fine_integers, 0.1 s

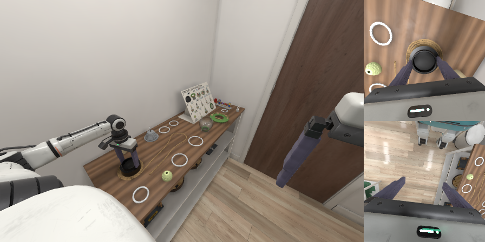R 366 -70 376, 0 0 -100, 0 100 0, 128. L 292 558 48, 0 -1 -100, -38 92 -1, 81. Base. Head 40 32. Camera 138 57 591, 65 55 -53, 64 -77 0
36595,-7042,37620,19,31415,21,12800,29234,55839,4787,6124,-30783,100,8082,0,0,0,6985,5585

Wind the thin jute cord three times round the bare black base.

36619,-7011,37625,20,31417,20,12800,29352,55980,4785,-823,-31438,22,7079,25,-1,-2,6968,5595
